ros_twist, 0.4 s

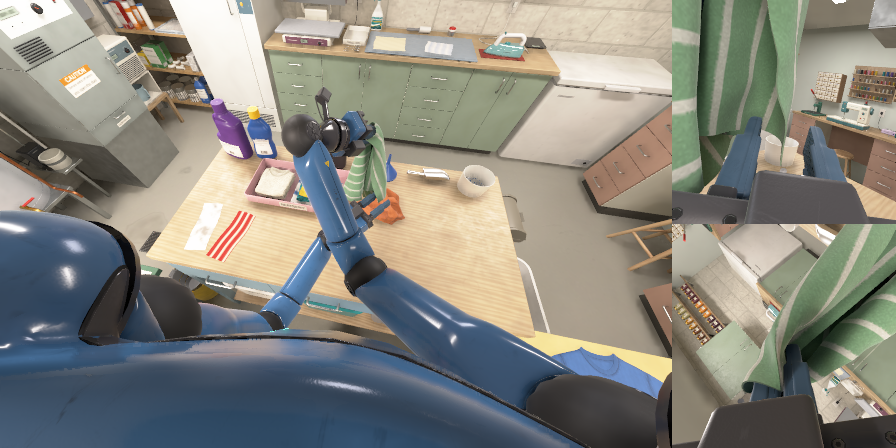R 595 26 492, 72 -56 -41, -3 56 -83, 6. L 580 -35 267, 69 -66 29, -69 -72 0, 39. Base. Camera 98 14 851, 52 11 -85, 21 -98 0

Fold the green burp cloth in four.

right_twist: {linear: {x: 0.000, y: 0.000, z: 0.000}, angular: {x: 0.00, y: 0.00, z: 0.00}}
right_gripper: {position: 0.000}
left_twist: {linear: {x: 0.000, y: 0.000, z: 0.000}, angular: {x: 0.00, y: 0.00, z: 0.00}}
left_gripper: {position: 0.039}
cmd_vel: {linear: {x: 0.000, y: 0.000}, angular: {z: 0.000}}
